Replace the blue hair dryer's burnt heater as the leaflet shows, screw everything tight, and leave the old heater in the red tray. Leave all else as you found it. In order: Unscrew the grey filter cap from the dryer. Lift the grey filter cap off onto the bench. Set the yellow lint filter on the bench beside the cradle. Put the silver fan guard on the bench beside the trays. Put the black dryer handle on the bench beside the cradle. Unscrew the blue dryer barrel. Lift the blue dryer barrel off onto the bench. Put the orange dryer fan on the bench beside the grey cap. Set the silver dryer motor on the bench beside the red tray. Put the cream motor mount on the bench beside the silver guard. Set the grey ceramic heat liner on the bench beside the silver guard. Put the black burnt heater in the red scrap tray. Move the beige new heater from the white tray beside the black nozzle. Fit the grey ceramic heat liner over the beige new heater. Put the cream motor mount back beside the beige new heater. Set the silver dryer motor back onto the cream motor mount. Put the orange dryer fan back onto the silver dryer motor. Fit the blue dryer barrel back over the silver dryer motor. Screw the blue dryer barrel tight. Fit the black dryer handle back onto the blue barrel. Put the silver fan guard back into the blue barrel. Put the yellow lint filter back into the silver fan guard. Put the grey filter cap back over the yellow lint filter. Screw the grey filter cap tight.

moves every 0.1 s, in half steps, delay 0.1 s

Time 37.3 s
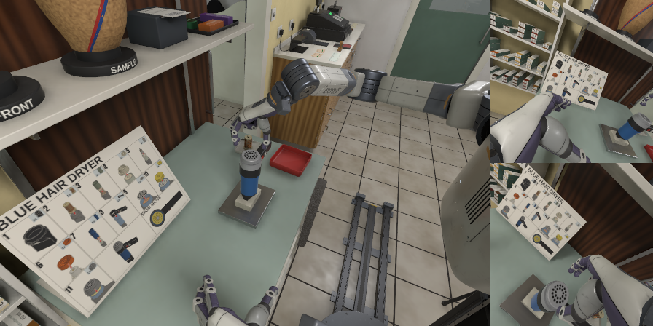C540 R507607398499600500404499527067t515508625i524590626m506590625r490540565l479539559e597579440 L501614298509550586599500490096t515512623i521394624m504394625r487393622l472396602e585636226

hold
hold
hold
hold
R499502498499522498500
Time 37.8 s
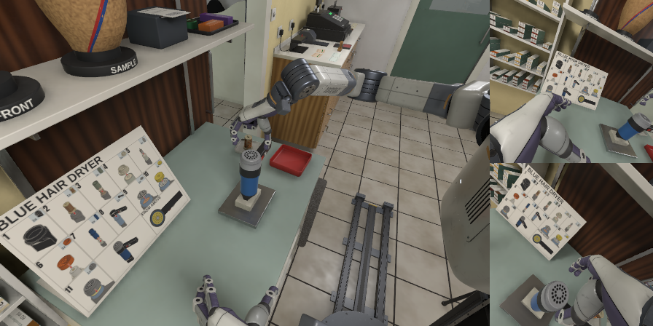C540 R507607398499600500404499527076t515501624i524592626m506592625r490540566l478539560e597579440 L501614298509550586599500490096t515512623i521394624m504394625r487393622l472396602e585636226

R499504498500546497500
R500506497500574497500e454496469
R502508499502592499500
R500508500500604500500e434488449
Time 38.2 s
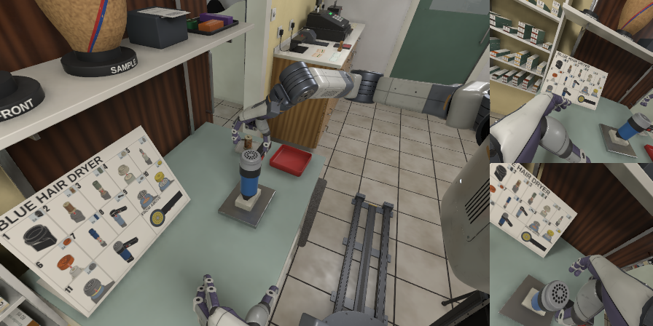C540 R507607398501600500414501551076t515501624i524592626m506592625r490540566l478539560e592579437 L501614298509550586599500490096t515512623i521394624m504394625r487393622l472396602e585636226

R499506498500608500500e429458445
R500504500502610499500e433426447
R502504499503608498500e435400443
R500504500502610499500e442392436 Le497502500
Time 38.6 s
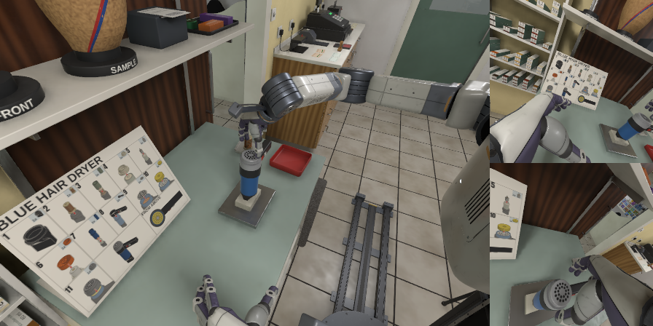C540 R508609398500600499467501594076t515501624i524592626m506592625r490540566l478539560e579572427 L501614298509550586599500490096t515512623i521394624m504394625r487393622l472396602e585636226

R500504500503610500500e450402430
R500504503501610502500e454422425
R501506502500608500500e459448424
R500504500500606500500e464464425
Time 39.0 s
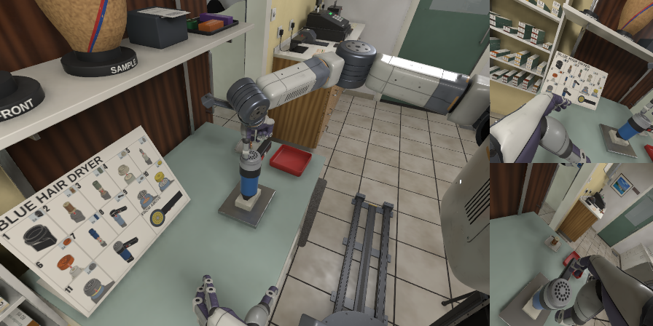C540 R508610398500600500538499593076t515501624i524592626m506592625r490540566l478539560e569554414 L501614298509550586599500490096t515512623i521394624m504394625r487393622l472396602e585636226

R502504499500598500500e471478435
R499502498500582500500e479488446
R500502500498564501500e483496463
R500500500498536501500
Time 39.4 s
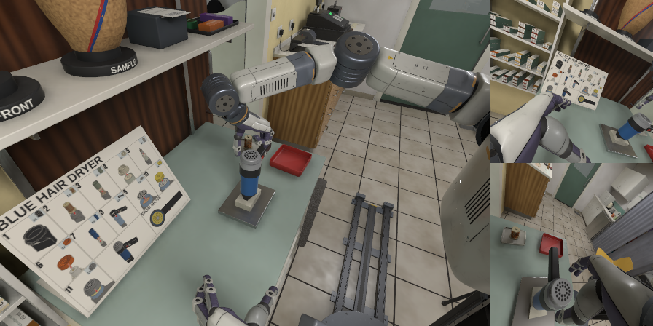C540 R508611398500600501586499550076t515501624i524592626m506592625r490540566l478539560e564549401 L501614298509550586599500490096t515512623i521394624m504394625r487393622l472396602e585636226

hold
hold
hold
hold
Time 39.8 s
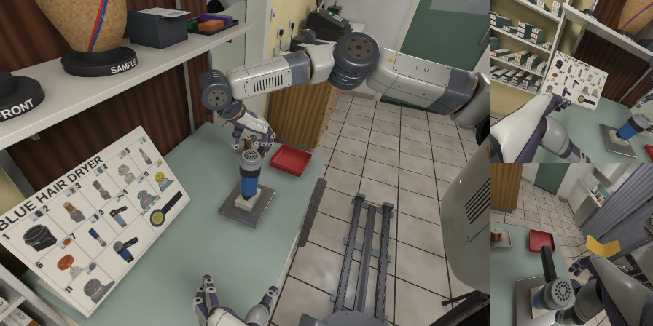C540 R508611398500600500593500536076t515501624i524592626m506592625r490540566l478539560e563549399 L501614298509550586599500490096t515512623i521394624m504394625r487393622l472396602e585636226

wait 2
R503514500
R503530500499500498500
R503544500e499538508
R500548500
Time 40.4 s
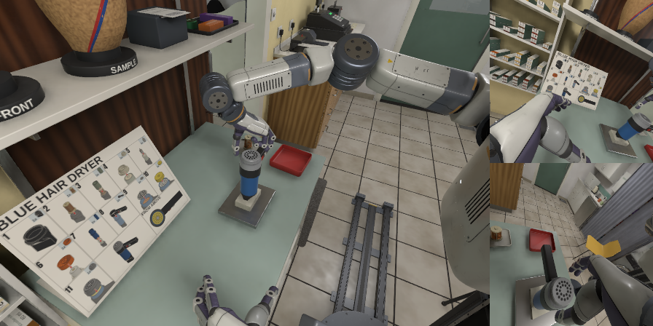C540 R508613398500600500593500536076t515501624i524592626m506592625r490540566l478539560e563550399 L501614298509550586599500490096t515512623i521394624m504394625r487393622l472396602e585636226

R500542500
R498528501
R500512500
hold
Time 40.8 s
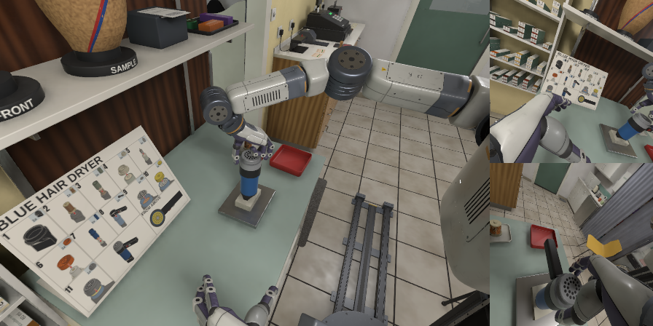C540 R508621398501600500593500536076t515501624i524592626m506592625r490540566l478539560e562556400 L501614298509550586599500490096t515512623i521394624m504394625r487393622l472396602e585636226

hold
Rt500507500i500496500m500494500
Rt500513500i500489500m500488500
Rm500488500
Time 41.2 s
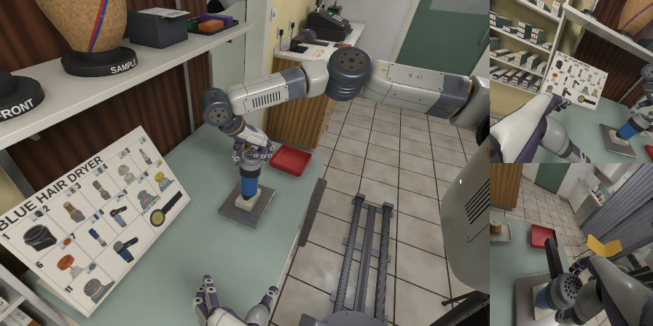C540 R508622398501600500593500536074t515502624i524592626m506591625r490540566l478539560e562557400 L501614298509550586599500490096t515512623i521394624m504394625r487393622l472396602e585636226

Rt500506500i500490500m500488500
Rt500509500i500498500m500496499r500500499l501500499
Rt502530495i499489499m500488497r500500497l501500498
Rt504549486i498481497m500480494l501500497
Rt505553482i498476495m500475492r500500497
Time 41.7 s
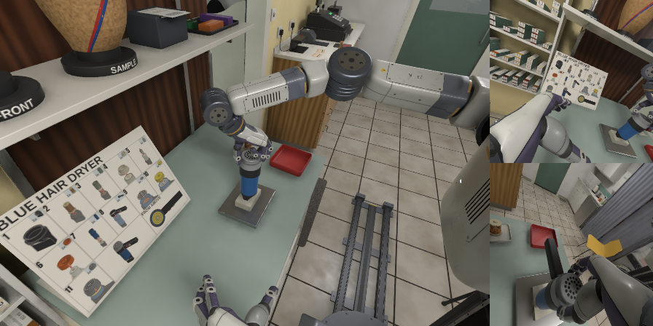C540 R508622398501600500593500536059t515509624i524584626m506583626r490540565l479539559e562557400 L501614298509550586599500490096t515512623i521394624m504394625r487393622l472396602e585636226

Rt505553481i498472494m499472491r500500497l501500497
Rr500500497
Rr500500497l501500498
Rm500472491r500500497l500500498
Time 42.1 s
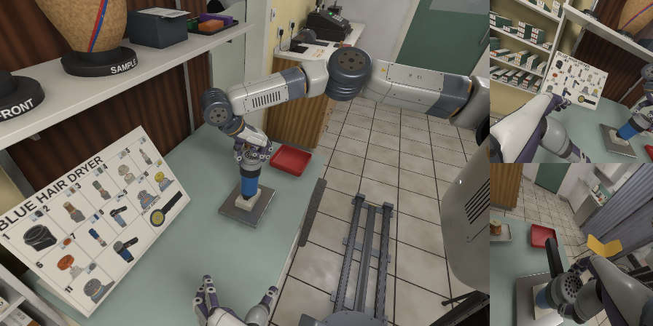C540 R508622398500600500593500536057t515511624i524584625m505583625r490540561l479539556e562557400 L501614298509550586599500490096t515512623i521394624m504394625r487393622l472396602e585636226

hold
Rr500501497l500500498
R500500500502486499500
R500500500502462499500
R500500500500432500500r500501499l500501499
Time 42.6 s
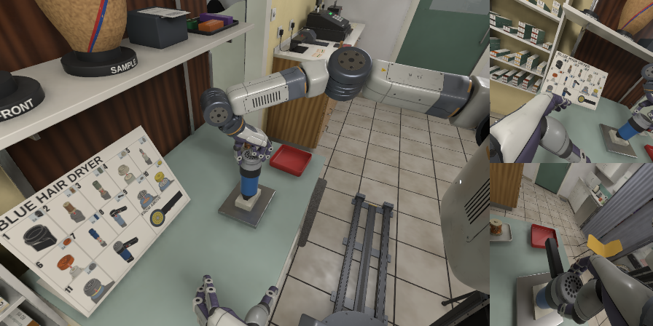C540 R508622398500600500592500538057t515511625i525584625m506583625r490541558l479539553e562556400 L501614298509550586599500490096t515512623i521394624m504394625r487393622l472396602e585636226

R501500502500406500500e521452534
R501500502500390500500
R501500502500380500500r499501499l500501499
R502500499499378498500
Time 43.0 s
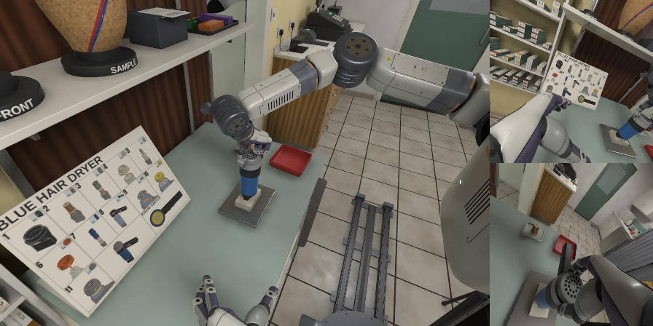C540 R508622398500600500558500582057t515511625i524584625m506583625r490542557l479540552e566549406 L501614298509550586599500490096t515512623i521394624m504394625r487393622l472396602e585636226

R500500500500376500500e554468572
R500500500500374500500
R500500500498376501500
R502500499500376500500e573482576
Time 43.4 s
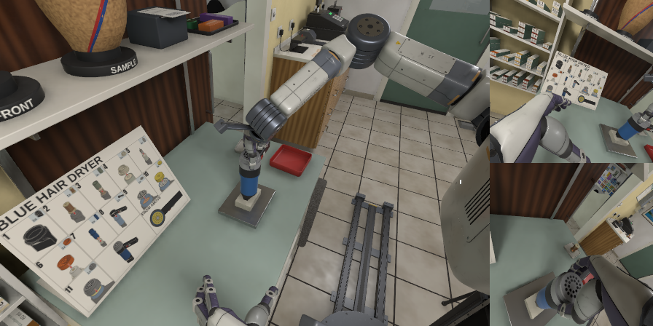C540 R508621398500600500480500598057t515511625i524584625m506583625r490542556l478541551e575542419 L501614298509550586599500490096t515512623i521394624m504394625r487393622l472396602e585636226

R502500499500376500500
R502500499500378500500e576498566
R500500500497382500500
R500500500497392500500e557506543
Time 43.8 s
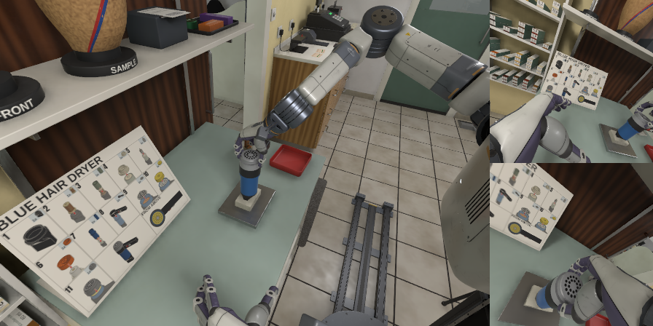C540 R508621398501600501415500552057t515511625i524584625m506583625r490542556l478541551e589540433 L501614298509550586599500490096t515512623i521394624m504394625r487393622l472396602e585636226

R499500498497408500500
R499500498498422501500
R499500498500430500500
R500500500500432500500
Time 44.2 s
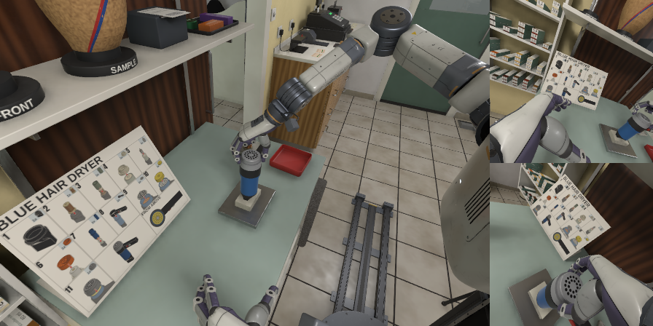C540 R508621398501600500400501491057t515511625i524583625m506583625r490542556l478541551e598541439 L501614298509550586599500490096t515512623i521394624m504394625r487393622l472396602e585636226

R500500500500432500500e511570522
R500500500500432500500
R501500502499428498500
R500500500500418500500
